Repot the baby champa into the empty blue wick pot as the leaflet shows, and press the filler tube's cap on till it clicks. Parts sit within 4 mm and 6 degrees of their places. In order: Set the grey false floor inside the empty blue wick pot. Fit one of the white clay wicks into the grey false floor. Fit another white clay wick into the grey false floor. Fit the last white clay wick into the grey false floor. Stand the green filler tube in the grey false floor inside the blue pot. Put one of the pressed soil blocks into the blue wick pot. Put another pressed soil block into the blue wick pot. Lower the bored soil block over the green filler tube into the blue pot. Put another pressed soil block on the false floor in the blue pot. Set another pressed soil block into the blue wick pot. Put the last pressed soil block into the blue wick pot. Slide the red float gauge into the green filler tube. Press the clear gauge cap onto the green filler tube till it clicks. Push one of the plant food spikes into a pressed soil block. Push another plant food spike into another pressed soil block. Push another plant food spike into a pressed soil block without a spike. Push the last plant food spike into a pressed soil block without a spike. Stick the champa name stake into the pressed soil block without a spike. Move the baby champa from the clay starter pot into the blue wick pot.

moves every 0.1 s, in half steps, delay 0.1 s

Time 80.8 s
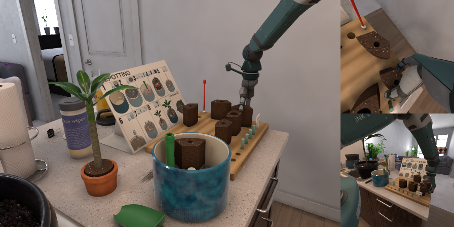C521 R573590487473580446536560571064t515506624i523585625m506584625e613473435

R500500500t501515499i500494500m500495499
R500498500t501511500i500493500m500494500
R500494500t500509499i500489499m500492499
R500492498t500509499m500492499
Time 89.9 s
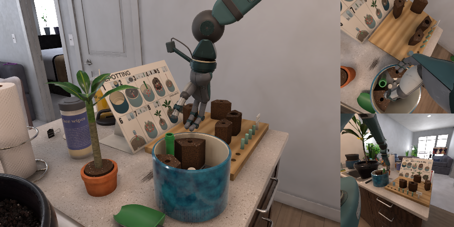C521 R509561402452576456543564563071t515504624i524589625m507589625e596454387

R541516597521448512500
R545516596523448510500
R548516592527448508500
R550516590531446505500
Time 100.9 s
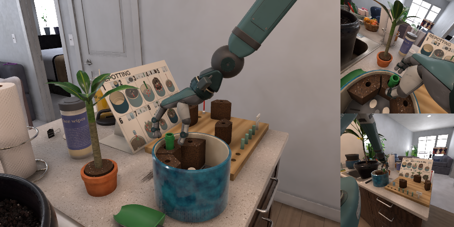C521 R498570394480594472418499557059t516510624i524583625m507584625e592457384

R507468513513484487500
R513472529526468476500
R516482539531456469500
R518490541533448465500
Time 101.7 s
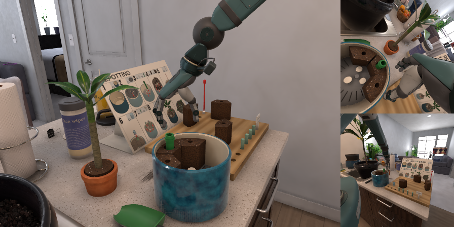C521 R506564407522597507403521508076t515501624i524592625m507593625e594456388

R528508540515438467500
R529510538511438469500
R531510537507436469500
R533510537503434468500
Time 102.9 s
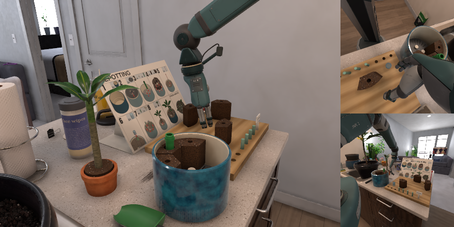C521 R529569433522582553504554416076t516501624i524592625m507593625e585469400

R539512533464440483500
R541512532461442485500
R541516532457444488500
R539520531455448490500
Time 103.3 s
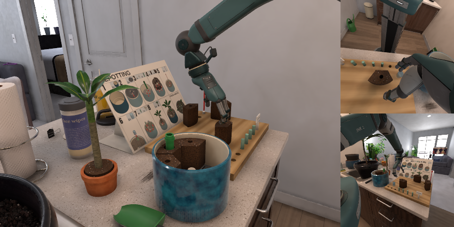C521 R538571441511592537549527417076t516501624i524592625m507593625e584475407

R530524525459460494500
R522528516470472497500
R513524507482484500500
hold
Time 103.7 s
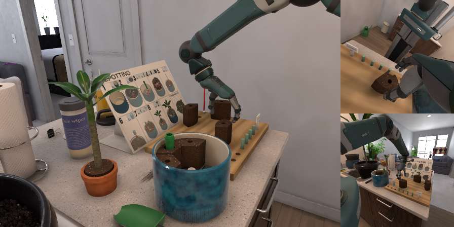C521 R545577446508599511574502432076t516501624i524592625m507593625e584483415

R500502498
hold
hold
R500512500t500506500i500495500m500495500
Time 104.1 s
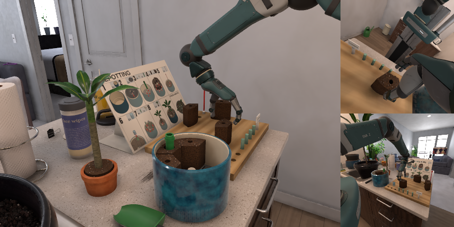C521 R545578446508599508576500434076t516501624i524592625m507593625e583484415

R500526500
R500530500t500505500i500495500m500495500
R500526500t499505500i500495500m500495500
R500516500t499505500i500495500m500495500
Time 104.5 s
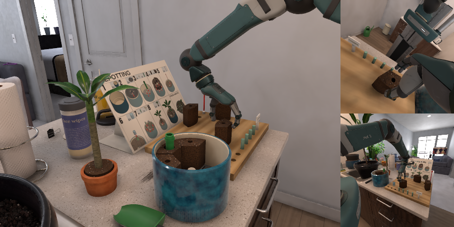C521 R545583446508599509575500434066t516507624i524587625m507588625e582486416

Rt500505500i500495500m500495500
Rt500504500i500495500m500495500
Rt500504500i500495500m500495500
R500500500t500504500i500495500m500495500
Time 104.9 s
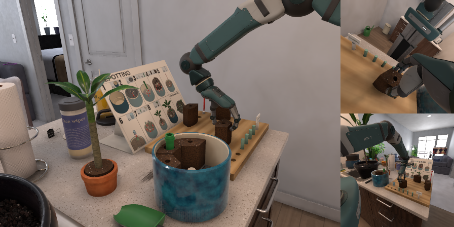C521 R545585446508599509575500434054t515512624i524581625m506581626e582488416

Rt500504500i500495500m500495500
Rt500504500i500495500m500494500
Rt500499500i500495500m500499500
Rt500500499i499500500m500499499
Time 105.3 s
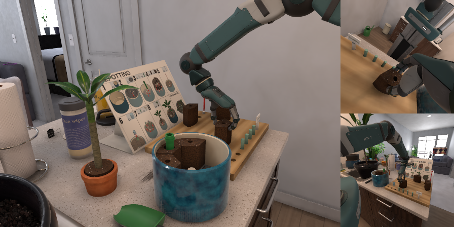C521 R545585446508599509575500434046t515515624i524575625m506576626e582488416

Rt500506500i499499500m500497499
R500498500t501511499i499497499m500495499
R497484494504504500500t501514499i500495499m500494499
R493468487512510499500t500512498
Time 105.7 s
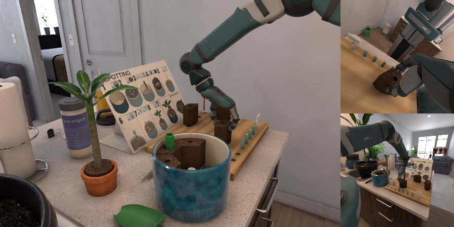C521 R545585446508599509575500434045t515516624i523574625m507576625e582488416

R481460472528526499500t500512498i500494499m500493498
R472458456542542498500t500512498
R467460447546550500500
R467462445545554504500
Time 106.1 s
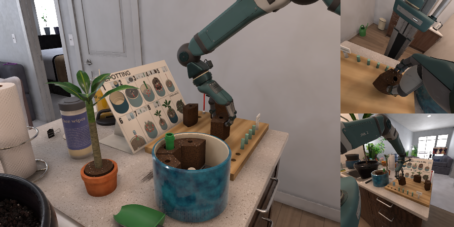C521 R541577440512596526562514423044t515517624i524574625m507575625e582480410

R469464449543558508500
R471466450539560511500
R474468452535562511500
R474468452531564513500
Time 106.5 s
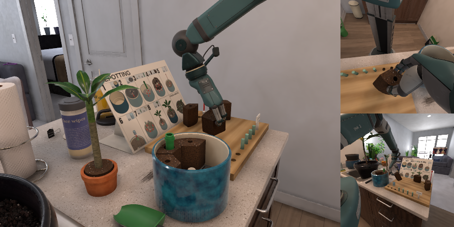C521 R534569429524584549524543413043t515517624i524574625m507575625e584471399

R474468454528564516500
R476468454524566516500
R478468454520568518500
R478468454518568518500
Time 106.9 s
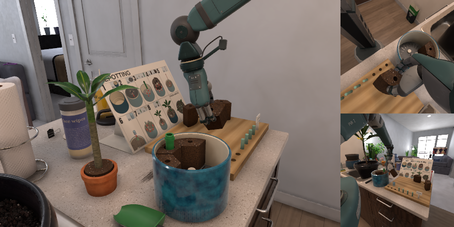C521 R529562418541576550477561424043t515517624i524574625m507575625e587465392

R482466453514568519500
R482466455510568521500
R484466453506568522500
R486468453502570522500
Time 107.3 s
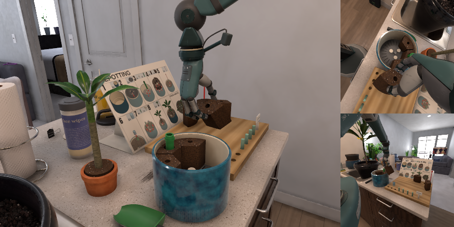C521 R524555407552579534436562454043t515517624i524574625m507575625e592458387

R488470453500570522500
R492472453496568522500
R494474452492568525500
R494482450488566525500
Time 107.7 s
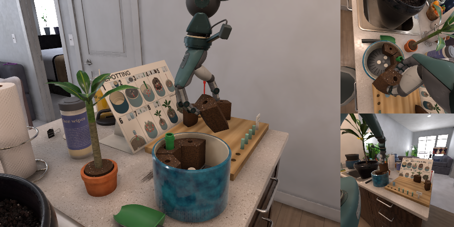C521 R521548395548587507413549495043t515517624i524574625m507575625e600451383

R496494452486566523500
R498508456484560522500
R499524468487540515500
R500532482493522509500
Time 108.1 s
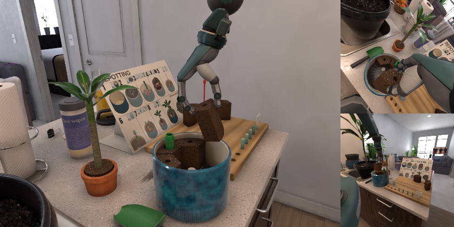C521 R519547384528594478413534535043t515517624i524574625m507575625e608445379

R501524492
hold
R502500500500500500500
hold
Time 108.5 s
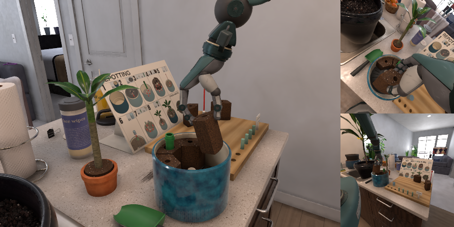C521 R519552381522594473415532542043t515517624i524574625m507575625e608445378

R500500502500498500500
R500500504504488498500
R501504506508480495500
R500526504506482495500
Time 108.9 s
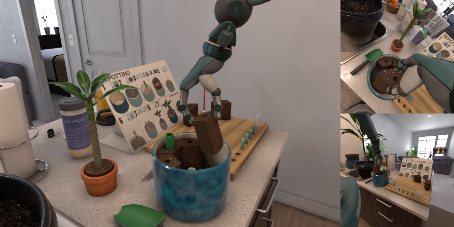C521 R519552382523594475414532540043t515517624i524574625m507575625e607446379

R502548502504486496500
R504560500
R508564499
R510560499
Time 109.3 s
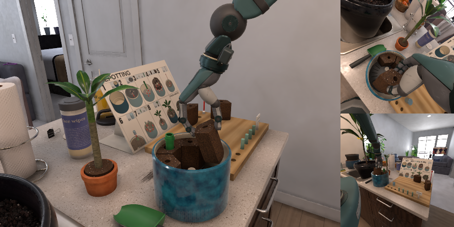C521 R520561383529594481411534531043t515517624i524574625m507575625e602449379

R508550499
R506540499
R504534500
R502528500
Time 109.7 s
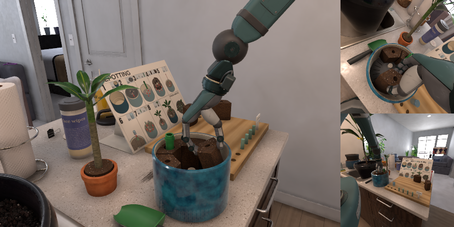C521 R521573382529594481411534531043t515517624i524574625m507575625e597453380

R500522500
R500512500
hold
hold
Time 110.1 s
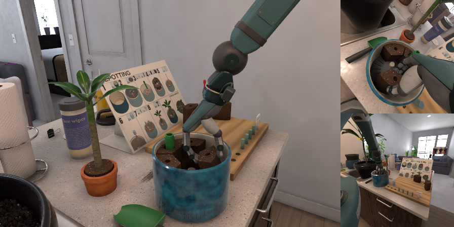C521 R522578382529594481411534531043t515516624i524574625m507575625e594455380

Rt501509499i500496499m499495499
Rt500503500i500499500m500498500
Rt500499500i500501500m500501500
Rt500497500i500503500m500503500
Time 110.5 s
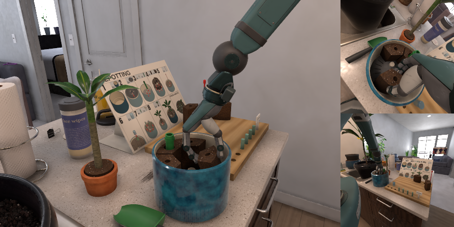C521 R522578382529594481411533532045t515515624i524574625m507576625e594455380

Rt500496500i500505500m500505500
hold
hold
Rt500499500
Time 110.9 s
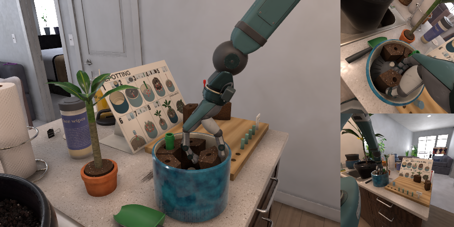C521 R522578382529594481411534532053t515512624i524579625m507580625e594455380

R500498500
R500486502
R498472502
R498464500
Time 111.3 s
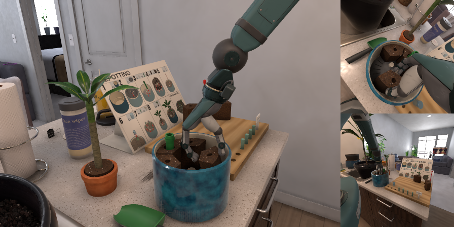C521 R521576382529594481411533532054t515511624i524579625m507581625e595454380

R498460500t500501500i500502500
R502458500
R504458500
R504474500
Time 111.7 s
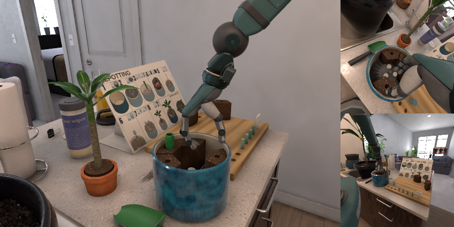C521 R521567382528594481411533532055t515512624i524581625m507581625e599451379

hold
hold
hold
hold
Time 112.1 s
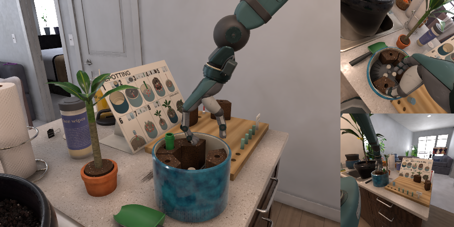C521 R522565382529594481411533532055t515512624i524581625m507581625e601449379

R500494502502490498500t500512500i499488500m500488500
R496492504505480491500
R497498508509466485500t500512500i500489500m500492500
R495508512510454481500t500504500m500496500
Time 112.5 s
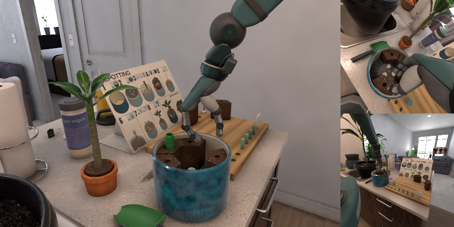C521 R522564383534593487410537523034t515522625i523570625m507570626e600450379

R495516516510448477500t500503500
R497522516508444475500t500503499i500498500m500496499
R497524514504444478500t500501500i499500500m500499500
R499524512502450480500t500501500i500501500
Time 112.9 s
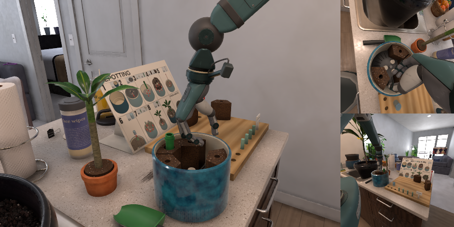C521 R521567388551586510415551489026t515526624i524566625m507567625e593456380

R499522510501460484500i500501500
R501520508499474490500
R500512504499488494500
R500502502
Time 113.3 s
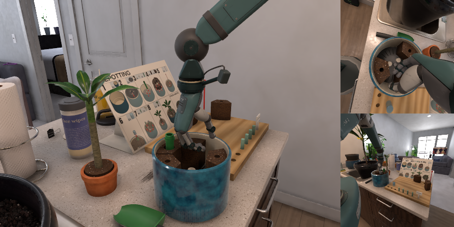C521 R522572390555580524427560468026t515526624i524567625m507567626e586463381

hold
hold
R500512500
R500526500
R500540500
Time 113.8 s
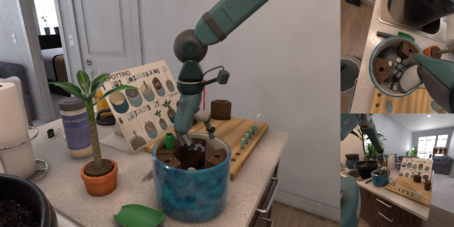C521 R521573390555580524427560468026t515526624i524567625m507567626e585464382

R500546500
R502540500
R502530500
R502516498500506502500
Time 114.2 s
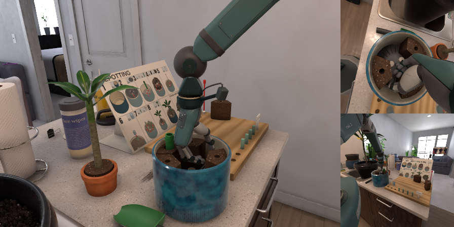C521 R521582390556580524427561468026t515526624i524567625m507567626e581468382

R502504496500512502500
R502500496500516500500
R504500496500520500500
R503500494500524500500
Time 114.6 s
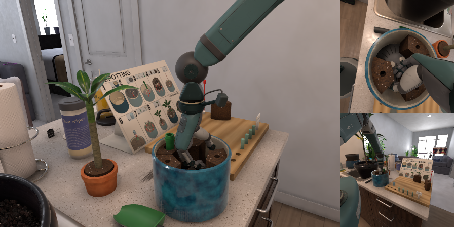C521 R522584389557580520424560474026t515526624i524567625m507567626e581469382

R503498492500526500500
R503498492500530500500
R503500492500532500500
R503500490500532500500
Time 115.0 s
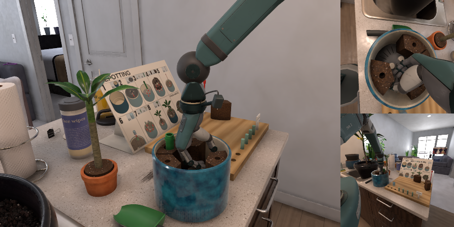C521 R523584387560580508421560490026t515527624i524567625m507567626e581468382

R503500490500534500500t501500500
R501500490500534500500
R501500490500532500500
R501500490500532500500
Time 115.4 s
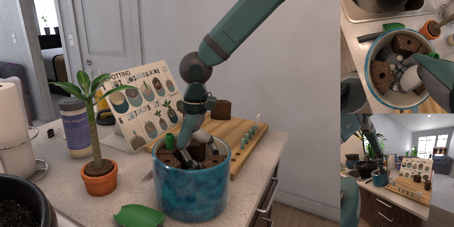C521 R523584385560580492421560510026t515526624i524567625m507567626e582467382

R499500490500532500500
R499500490500534500500t501499500
R499498490500534500500
R497498490500532500500
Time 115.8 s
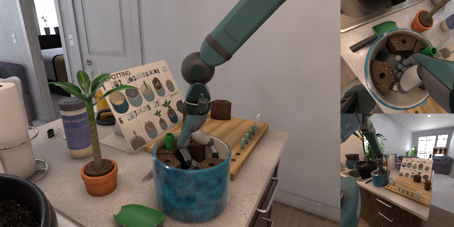C521 R523584382556580478426560530027t515526624i524567625m507567626e583467381

R497500490500532500500t501500500
R497500490500534500500
R495500490500532500500
R495500492500530500500
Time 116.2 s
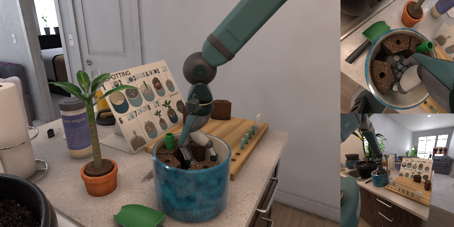C521 R522584379549580464436560548027t515526624i524567625m507567626e583466380

R495500492500528500500
R495500494500524500500
R495500494500520500500
R497500494500518500500t500501500
